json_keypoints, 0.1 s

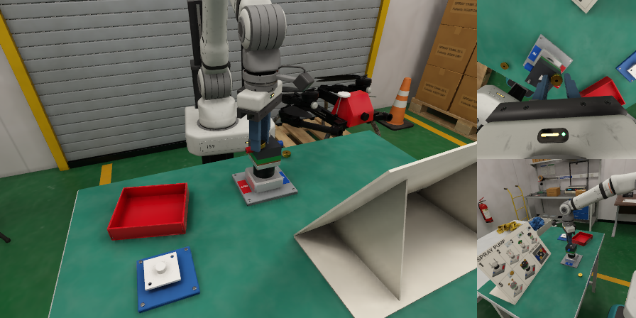R 560 50 144, 1 0 -100, 78 -63 1, 31. Camera 1066 -76 445, -82 13 -55, 17 99 -3
{"arm": {"points": [558.5, 50.0, 263.7, 539.6, 66.1, 143.5, 579.5, 33.6, 143.9]}}

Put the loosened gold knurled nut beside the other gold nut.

{"arm": {"points": [558.0, 49.9, 263.4, 550.8, 66.8, 143.3, 566.9, 32.0, 143.6]}}
